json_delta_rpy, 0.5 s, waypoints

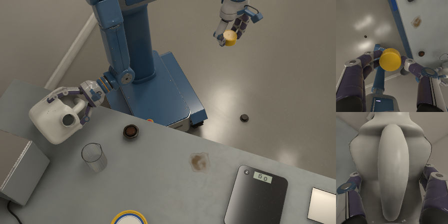R 489 -432 1060, 20 -97 -13, -58 -22 79, 113, tips 0 -69 146, 12 63 148, -12 60 148. L 596 104 1264, 4 -7 -100, 31 -95 8, 37, tips 0 25 145, 12 -28 146, -12 -30 146. Camera 1166 -308 2036, -47 17 -87, 41 91 -5

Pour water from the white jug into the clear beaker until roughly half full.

{"right": {"position": {"x": 3.3, "y": 5.6, "z": 4.3}, "rotation": {"roll": -5.8, "pitch": 15.0, "yaw": -0.5}, "grip": 0.78, "thumb": {"thumb_x": 0.0, "thumb_y": 41.5, "thumb_z": 3.6}, "index": {"index_x": 0.0, "index_y": -26.5, "index_z": 2.4}, "middle": {"middle_x": 0.0, "middle_y": -28.8, "middle_z": 0.5}}, "left": {"position": {"x": -2.0, "y": 2.2, "z": 0.9}, "rotation": {"roll": -0.1, "pitch": -0.1, "yaw": 0.0}, "grip": 0.18, "thumb": {"thumb_x": 0.0, "thumb_y": -32.4, "thumb_z": -14.2}, "index": {"index_x": 0.0, "index_y": 29.6, "index_z": -11.7}, "middle": {"middle_x": 0.0, "middle_y": 26.5, "middle_z": -8.4}}}
